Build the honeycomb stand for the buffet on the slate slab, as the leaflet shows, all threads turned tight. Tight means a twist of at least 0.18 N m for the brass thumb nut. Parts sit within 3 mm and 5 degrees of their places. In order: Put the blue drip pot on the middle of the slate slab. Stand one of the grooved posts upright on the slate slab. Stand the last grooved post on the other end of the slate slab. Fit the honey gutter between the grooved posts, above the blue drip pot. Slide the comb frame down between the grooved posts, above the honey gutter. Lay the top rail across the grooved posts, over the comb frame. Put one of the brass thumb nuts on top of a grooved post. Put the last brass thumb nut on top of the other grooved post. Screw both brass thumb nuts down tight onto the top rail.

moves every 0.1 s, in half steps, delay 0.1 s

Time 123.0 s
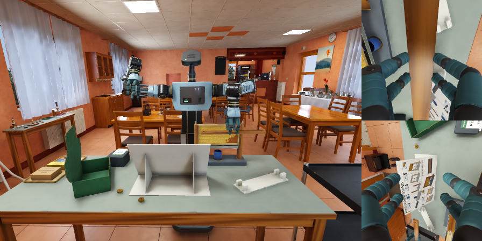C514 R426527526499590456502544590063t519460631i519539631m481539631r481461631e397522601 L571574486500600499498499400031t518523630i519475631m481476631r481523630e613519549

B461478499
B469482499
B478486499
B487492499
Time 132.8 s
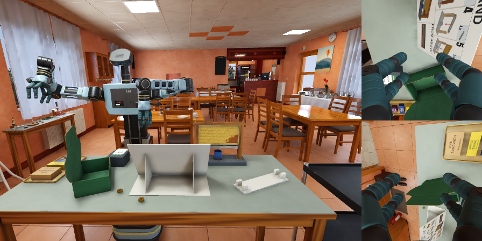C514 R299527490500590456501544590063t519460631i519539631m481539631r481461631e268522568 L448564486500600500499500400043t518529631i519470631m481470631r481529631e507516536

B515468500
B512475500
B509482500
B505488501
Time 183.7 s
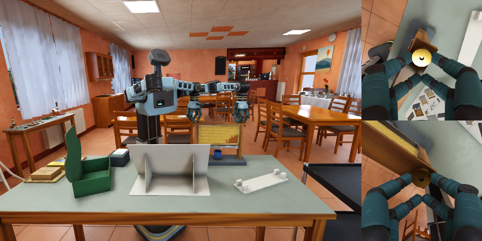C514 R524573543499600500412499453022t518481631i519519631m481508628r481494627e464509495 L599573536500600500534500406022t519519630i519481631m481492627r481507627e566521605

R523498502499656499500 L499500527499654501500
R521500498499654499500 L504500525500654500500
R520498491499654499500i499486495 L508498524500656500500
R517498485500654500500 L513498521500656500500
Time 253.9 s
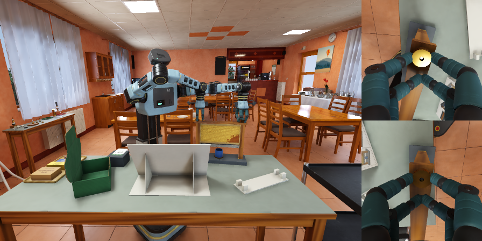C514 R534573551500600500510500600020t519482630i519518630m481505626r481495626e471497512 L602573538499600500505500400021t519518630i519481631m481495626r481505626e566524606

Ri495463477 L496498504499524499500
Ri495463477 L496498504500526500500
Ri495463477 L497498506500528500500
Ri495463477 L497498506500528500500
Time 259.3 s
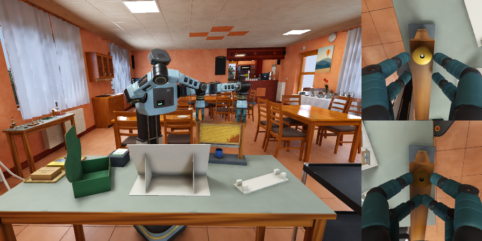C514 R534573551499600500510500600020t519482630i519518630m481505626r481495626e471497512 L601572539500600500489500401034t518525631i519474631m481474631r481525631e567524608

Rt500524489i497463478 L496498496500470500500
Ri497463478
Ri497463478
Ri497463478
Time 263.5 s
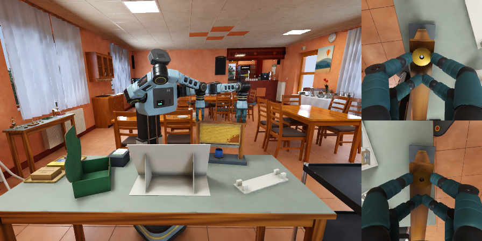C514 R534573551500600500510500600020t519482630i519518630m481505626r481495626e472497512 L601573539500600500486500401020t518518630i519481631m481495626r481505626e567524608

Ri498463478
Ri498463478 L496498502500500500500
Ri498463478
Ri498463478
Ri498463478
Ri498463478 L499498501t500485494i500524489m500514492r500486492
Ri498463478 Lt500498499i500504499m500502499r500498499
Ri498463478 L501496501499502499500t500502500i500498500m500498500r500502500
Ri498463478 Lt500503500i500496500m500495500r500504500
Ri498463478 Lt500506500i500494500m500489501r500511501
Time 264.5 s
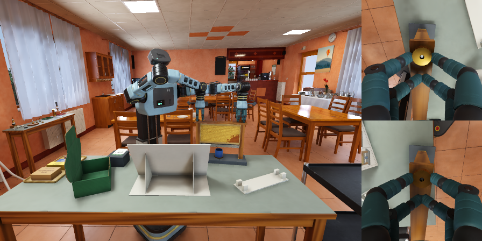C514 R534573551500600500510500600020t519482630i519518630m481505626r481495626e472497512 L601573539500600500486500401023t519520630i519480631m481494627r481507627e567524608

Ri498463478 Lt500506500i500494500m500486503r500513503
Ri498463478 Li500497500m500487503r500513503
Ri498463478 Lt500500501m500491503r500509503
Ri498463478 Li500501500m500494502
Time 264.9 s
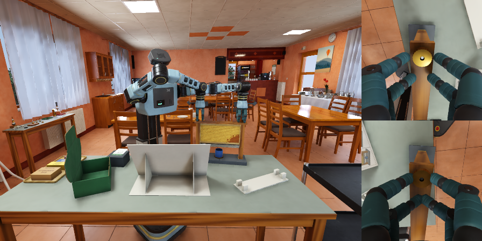C514 R534573551499600500510500600020t519482630i519518630m481505626r481495626e471497512 L602573539500600499486499401036t519526630i519474631m481482629r481519629e567524608

Ri498463478 Lr500503501
Ri498463478 Lr500502501
Ri498463478 L494496500
Ri498463478 L497496500m500499500
Ri498463478 L504496498
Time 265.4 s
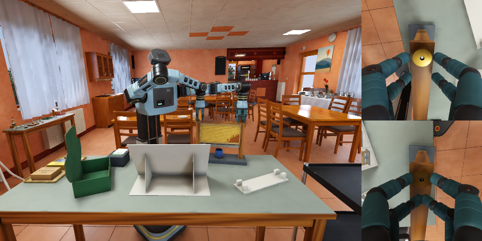C514 R534573551499600500510500600020t519482630i519518630m481505626r481495626e471497512 L602573539500600499486499401033t519525631i519475631m481476631r481525631e567524608

Ri498463478 L511496500
Ri498463478 L516498498
Ri498463478 L516498498
Ri498463478 L516498498
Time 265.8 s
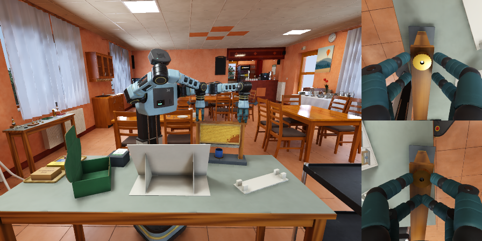C514 R534573551499600500510500600020t519482630i519518630m481505626r481495626e471497512 L605572539500600499486499401033t519525631i519475631m481475631r481525631e566524606

Ri498463478 L513498498
Ri498463478
Ri498463478
Ri498463478
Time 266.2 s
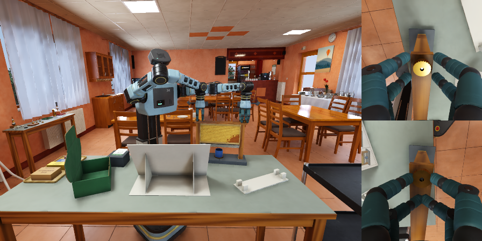C514 R534573551499600500510500600020t519482630i519518630m481505626r481495626e471497512 L607572539500600500486499401033t519525631i519475631m481475631r481525631e566524604

Ri498463478
Ri498463478
Ri498463478
Ri498463478
Ri498463478 L494500500t500496500i500503500m500503500r500496500
Ri498463478 Lt500494500i500505500m500504500r500495500
Ri498463478 Lt500494500i500505500m500504500r500494500
Ri498463478 Lt500494500i500505500m500504500r500494500
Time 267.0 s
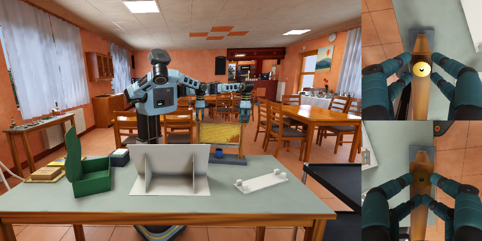C514 R534573551499600500510500600020t519482630i519518630m481505626r481495626e471497512 L607573539500600499486499401026t519520631i519478631m481478631r481521631e566524604

Ri498463478 Lt500494500i500505500m500504500r500495500
Ri498463478 Lt500494500i500505500m500504500r500494500
Ri498463478 Lt500494500i500505500m500504500r500495500
Ri498463478 Lt500494500i500505500m500504500r500494500
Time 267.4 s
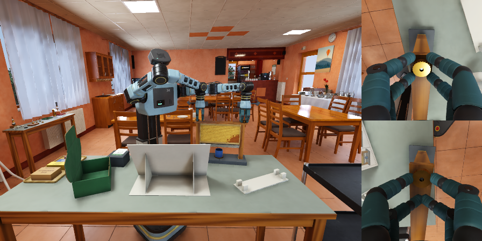C514 R534573551499600500510500600020t519482630i519518630m481505626r481495626e471497512 L607573538500600499486499401014t519513631i519484631m481482631r481515631e566524604

Ri498463478 Lt500494500i500505500m500504500r500494500
Ri498463478 Lt500494500i500505500m500504500r500494500
Ri498463478 Li500505500m500504500r500499499
Ri498463478 Lt500497499i500505500m500504500r500500499
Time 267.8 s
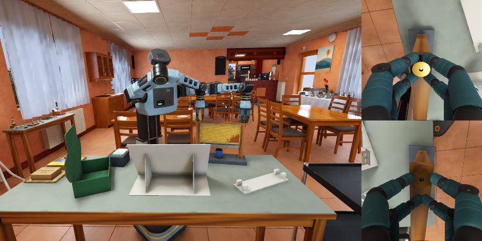C514 R534573551499600500510500600020t519482630i519518630m481505626r481495626e471497512 L607573538500600499486499401001t519507632i519489631m481487631r481510632e566524604

Ri498463478 Li500505500m500499500
Ri498463478 Li500505500
Ri498463478 Lt500495498i500504498m500504498r500494498
Ri498463478 Lt500492496i500509495m500510496r500489496
Ri498463478 Lt500492497i500508495r500490496
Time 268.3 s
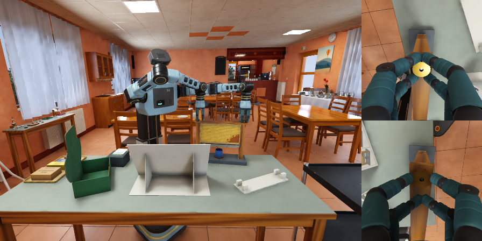C514 R534573551499600500510500600020t519482630i519518630m481505626r481495626e471497512 L607573538500600499486499401000t519505631i519493631m481489630r481509631e566524604

Ri498463478 L496498502
Ri498463478 Lm500507498
Ri498463478
Ri498463478 Li500509496r500493497
Ri498463478 Lt500493496i500510495m500508496r500491496
Ri498463478 Lt500492496i500512495m500510496r500490496
Ri498463478 Lt500493496i500510495m500508496r500492496
Ri498463478 Lt499503499i500501498m500500499r500501499
Ri498463478 Lt499515501i500489500m500489501r500513501
Ri498463478 Lt500517500i500483500m500484501r500518501
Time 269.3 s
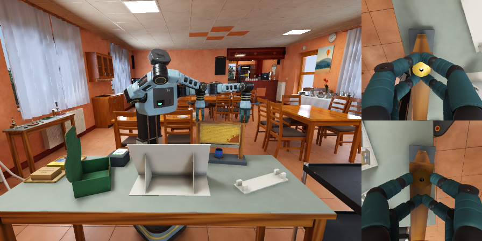C514 R534573551500600500510500600020t519482630i519518630m481505626r481495626e471497512 L607573539500600500485500401000t519506630i519492630m481490630r481508630e566524604

Ri498463478 Lt500519500i500484501m500484501r500518501
Ri498463478 Lt500511500m500491501
Ri498463478 Lt500505500r500504500
Ri498463478
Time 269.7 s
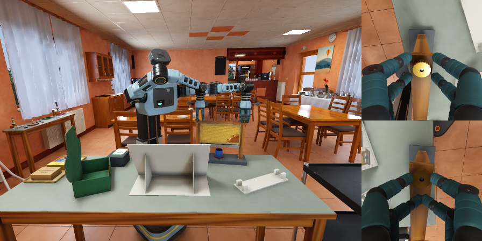C514 R534573551499600500510500600020t519482630i519518630m481505626r481495626e471497512 L607573539500600499486499401032t519525631i519477631m481475631r481525631e566524604

Ri498463478 Lr500499500
Ri498463478
Ri498463478
Ri498463478
Ri498463478
Ri498463478 L494496500
Ri498463478
Ri498463478
Ri498463478
Ri498463478
Ri498463478 L493498502500496500500
Ri498463478 L489498500501488501500
Ri498463478 L483498500501478501500
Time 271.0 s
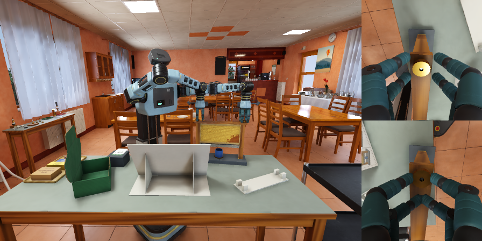C514 R534573551499600500510500600020t519482630i519518630m481505626r481495626e471497512 L607573538500600499486499401034t519526631i519475631m481474631r481525631e565524604

Ri498463478 L476498499500468500500
Ri498463478 L473498499501466499500
Ri498463478 L475498501500468500500
Ri498463478 L480498501500476500500
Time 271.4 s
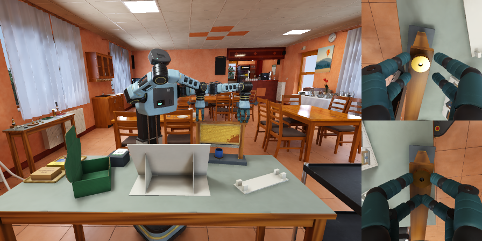C514 R534573551499600500510500600020t519482630i519518630m481505626r481495626e471497512 L604573538500600500503500400034t519526631i519475631m481474631r481525631e566524605

Ri498463478
Ri498463478 L492498500
Ri498463478
Ri498463478
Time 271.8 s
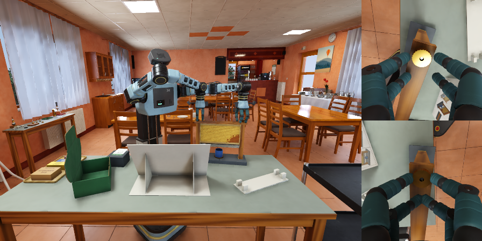C514 R534573551499600500510500600020t519482630i519518630m481505626r481495626e471497512 L602573538500600500511500401034t519526631i519475631m481474631r481525631e566524606

Ri498463478
Ri498463478
Ri498463478
Ri498463478 L494500500500498500500
Ri498463478
Ri498463478
Ri498463478
Ri498463478 Lt500497500i500503500m500504500r500497500
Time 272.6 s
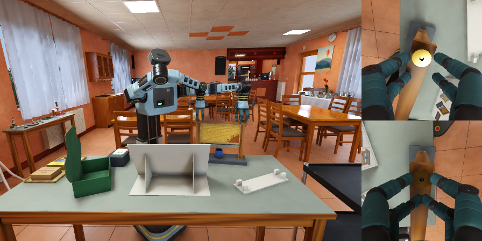C514 R534573551499600500510500600020t519482630i519518630m481505626r481495626e471497512 L602573538499600500512500401034t519526631i519475631m481474631r481525631e566524606

Ri498463478 Lt500496500i500504500m500506500r500495500
Ri498463478 Lt500496500i500504500
Ri498463478 Lt500496500i500504500m500506499r500495500
Ri499463478 Lt500496500i500504500m500504500r500495500
Ri499463478 Lt500496500i500499500
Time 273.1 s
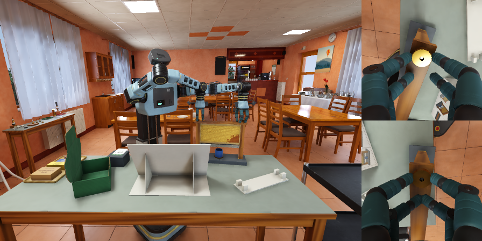C514 R534573551499600500510500600020t519482630i519518630m481505626r481495626e471497512 L602573538499600500512500401026t519521631i519479631m481480631r481521631e566524606

Ri499463478 Lt500499499i500504499m500503499r500497499
Ri499463478 Lt500496498i500509497m500507497r500494497
Ri499463478 Lt500493497i500515495m500512495r500490496
Ri499463478 Li500513496
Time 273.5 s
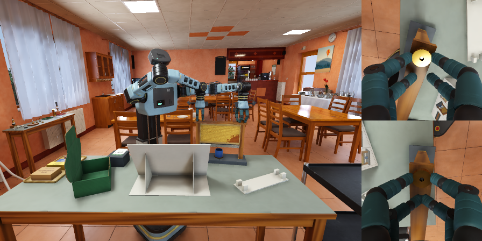C514 R534573551499600500510500600020t519482630i519518630m481505626r481495626e471497512 L602573538499600500512500401023t519520630i519480631m481488629r481513629e566524606

Rt500524489i499463478 Lt500492498i500513496r500493498
Ri499463478 Lm500503499
Ri499463478
Ri499463478 L496498502501500499500r500499500
Ri499463478
Ri499463478 Lt500488496i500520493m500508497r500492497
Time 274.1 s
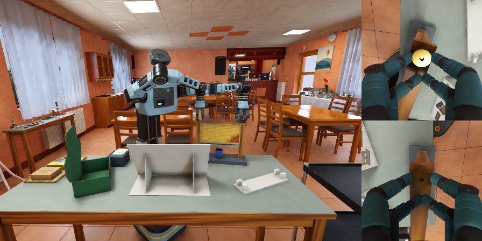C514 R534573551499600500510500600020t518482630i519518630m481505626r481495626e471497512 L602573538500600500512500401022t519519630i519481631m481493627r481508627e566524606

Ri499463478 Lt500480491i500531484m500518489r500481489
Ri499463478 Lt500476489i500535480m500522486r500477485
Ri498463478 Lt500475489i500536480m500523486r500477485
Ri498463478 Li500536479m500522486
Ri498463478
Ri498463478 L496498502500502500500
Ri498463478 L496498502500508500500
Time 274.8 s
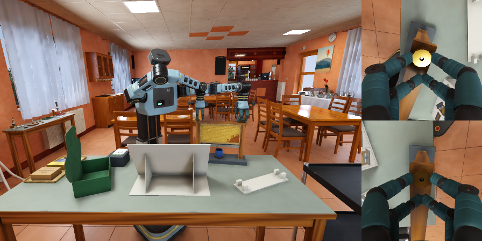C514 R534573551499600500510500600020t518482630i519518630m481505626r481495626e471497512 L602573538500600501513501401020t519518630i519482631m481496626r481506627e566524606

Ri498463478 L494498503500514500500
Ri498463478 L494498503500518500500
Ri498463478 L496498504500516500500
Ri498463478 L496498504500512500500
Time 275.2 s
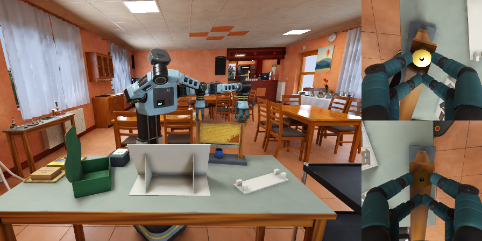C514 R534573551499600500510500600020t518482630i519518630m481505626r481495626e471497512 L602573538499600501505501400020t519518630i519481631m481496626r481506627e566524606

Ri498463478 L496498502
Ri498463478
Ri498463478
Ri498463478
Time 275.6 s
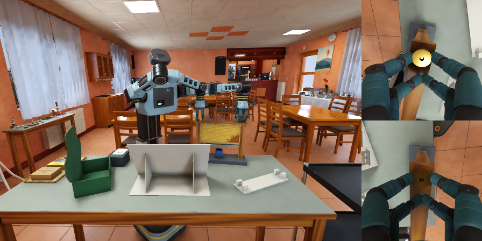C514 R534573551499600500510500600020t518482630i519518630m481505626r481495626e471497512 L602573538499600501502501400021t520518630i519481631m481496626r481506627e566524606

Rt500521491i498468483m500480488r500520488 Lt499479491i500532483m500519488r500480488
R496498502500496500500t500509497i499485495m500491496r500509496 L496498502499496499500t500491497i500514495m500508496r500491496
R496498502500490500500t500499500i500501500m500501500r500499500 L496498499499490499500t500501500i500499500m500499500r500501500
R496498502500488500500t500497500i500503500m500503500r500497500 L496498499500490500500t500503500i500497500m500497500r500503500
Rt500495500i500504500m500504500r500496500 Lt500505500i500496500m500496500r500504500
Rt500491500i500508500m500514502r500486502 L496496502t499509500i500492500m500485502r500513502
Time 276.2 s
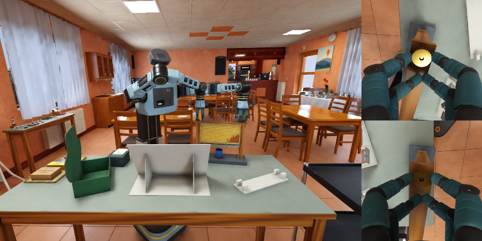C514 R534573551499600500506500600025t518480631i519521631m481507627r481493627e472497512 L602573538500600500506500400025t520520630i519479631m481494627r481508628e566524606

R497496500t500493500m500516503r500484503 L496494502t499507501m500483504r500515503
R497484500t500497500i500503500m500515503r500485503 L496480502t499503501i500497500m500485503r500514503
R497466500 L496460502m500490502r500509502
R493446499m500505501r500494501 L493438507r500505501
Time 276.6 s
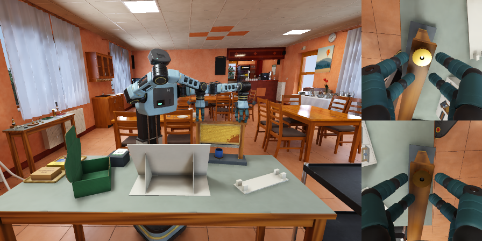C514 R534572551499600500504500600039t518472631i519527631m481523630r481477630e471496512 L602571538499600501507501400039t519528631i519473631m481478630r481523630e566523606

R486432498m500503501r500497501 L488422516
R463426493 L473416540m500498501r500502500
R439428486 L457416569
R413434481 L446424586
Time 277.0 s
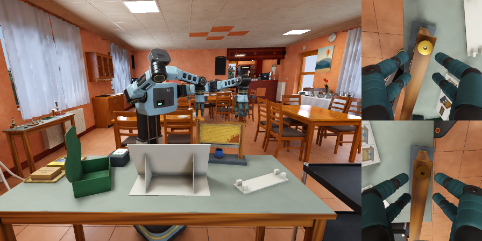C514 R532563551500600500504500600038t518473631i519527631m481526631r481474631e468493511 L601561541500600500507500400038t519527631i519473631m481474631r481526631e567520608

R393438476 L444434591
R392448475 L453448576
R400456474 L463464556
R422466478 L477478533
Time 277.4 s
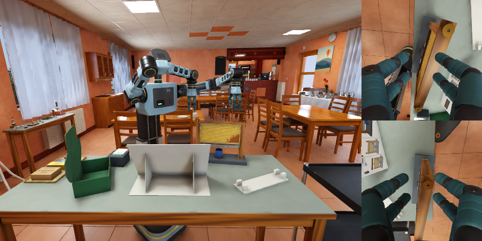C514 R518552547500600500504500600038t518473631i519527631m481527631r481473631e455486504 L593550554500600500507500400038t519527631i519473631m481473631r481527631e569517624

R443476485 L488490516
R464486491
hold
hold
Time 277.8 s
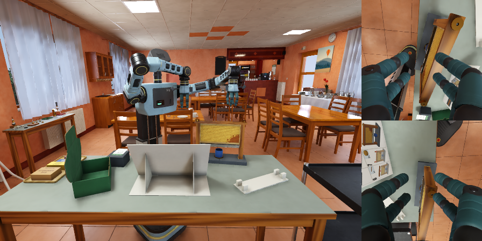C514 R507548544500600500504500600038t518473631i519527631m481527631r481473631e446483499 L590547558500600500507500400038t519527631i519473631m481473631r481527631e569517628

R494498500
L496498502
hold
hold
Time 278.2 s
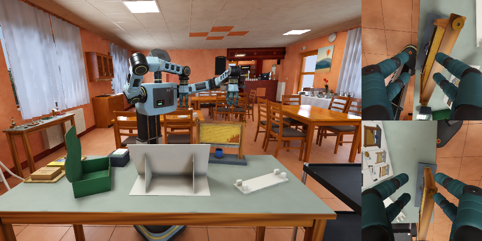C514 R506547544499600500504500600038t518473631i519527631m481527631r481473631e445483499 L590547559499600500507501400038t519527631i519473631m481473631r481527631e569517628

hold
hold
hold
hold
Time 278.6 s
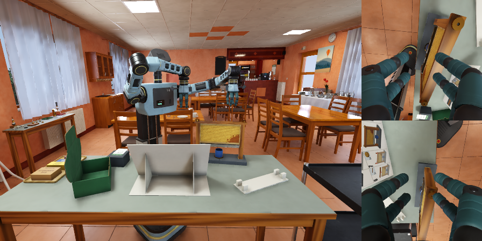C514 R506547544499600500504500600038t518473631i519527631m481527631r481473631e445483499 L590547559499600501507501400038t519527631i519473631m481473631r481527631e569517628

done
